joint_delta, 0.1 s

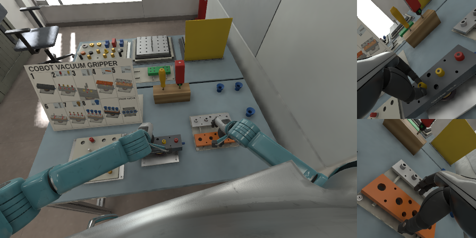R joints -11 32 -17 114 2 -62 42, 360 -285 50, 0 0 -100, 98 -18 0, 80, tips 15 -1 125, 24 94 125, 6 94 125. L joints 41 18 -81 101 7 -79 73, 391 1 92, 0 0 -100, -98 17 0, 4, tips 15 -33 124, 16 -59 126, 6 -44 67. Torso joints 508. Base. Head -17 56. Camera 88 -21 673, 53 -17 -83, -30 -96 0

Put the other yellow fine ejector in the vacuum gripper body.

R500500500500500500500501t500500500i500500500m500500500 L500500500499500501500498t500500500i500500500m500500499 E501500
